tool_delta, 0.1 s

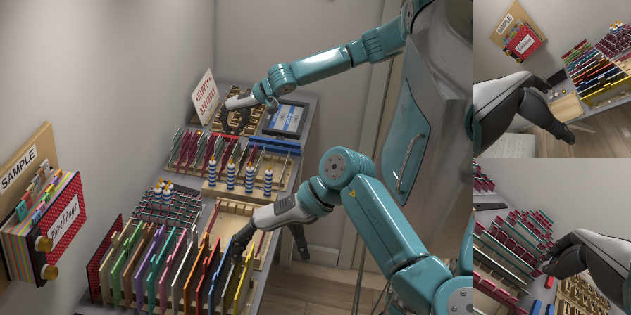R 20 945 1485, -13 99 3, -96 -13 25, 8, tips 15 35 125, 24 58 125, 6 58 125. L 87 749 777, 0 100 0, 100 0 0, 96, tips 15 12 123, 21 -106 124, 4 -106 125. Base. Camera 1016, 2 57 82, 100 -3 0

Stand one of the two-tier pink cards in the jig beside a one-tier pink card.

R500498516500500500499t499500500i500501500m500500500
